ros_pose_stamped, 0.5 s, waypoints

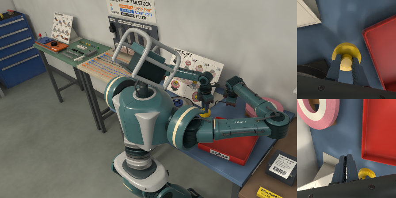R 482 -167 165, 41 22 -88, -84 -29 -46, 4. L 431 -29 90, -2 1 -100, -48 -88 0, 24. Base. Camera -524 -690 1007, 52 63 -57, 71 -70 -13
right_pose: {position: {x: 0.4824, y: -0.1673, z: 0.1651}, orientation: {x: -0.797, y: 0.555, z: -0.110, w: 0.214}}
right_gripper: {position: 0.0042}
left_pose: {position: {x: 0.4310, y: -0.0291, z: 0.0898}, orientation: {x: -0.968, y: 0.250, z: 0.009, w: 0.001}}
left_gripper: {position: 0.0243}
base: {forward: 0.0000, left: 0.0000, turn_left: 0.000}

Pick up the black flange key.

right_pose: {position: {x: 0.4372, y: -0.1713, z: 0.2024}, orientation: {x: -0.914, y: 0.214, z: -0.050, w: 0.340}}
right_gripper: {position: 0.0000}
left_pose: {position: {x: 0.4310, y: -0.0285, z: 0.0340}, orientation: {x: -0.968, y: 0.250, z: 0.005, w: -0.006}}
left_gripper: {position: 0.0000}
base: {forward: -0.0006, left: 0.0000, turn_left: 0.000}
